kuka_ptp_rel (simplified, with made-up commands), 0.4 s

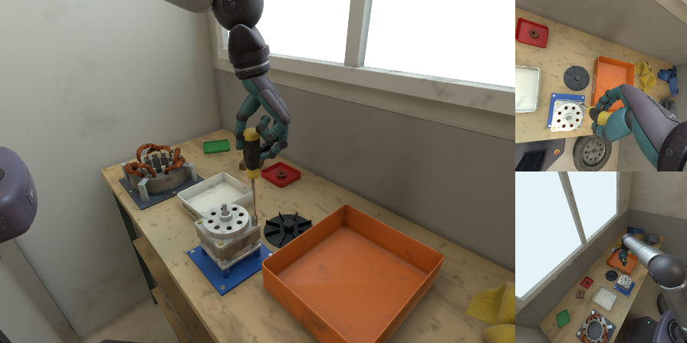R joints 6 38 -36 82 23 57 -16, 510 -250 1118, -43 18 -89, 76 -45 -46, 29, tips 16 27 124, 24 69 125, 5 73 125, -10 42 56, -22 42 51. Torso joints 799. Base. Camera 221 -652 1360, 51 69 -51, 78 -62 -5

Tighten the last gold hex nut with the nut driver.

PTP_REL {A1 -7.01, A2 4.88, A3 -12.83, A4 0.46, A5 4.56, A6 7.59, A7 43.55}
GRIP(14.6)
SET_thumb({thumb_x -0.7, thumb_y -0.9, thumb_z 0.8})
SET_ring({ring_x -0.9, ring_y 1.2, ring_z -0.9})
SET_torso({t1 1.3})
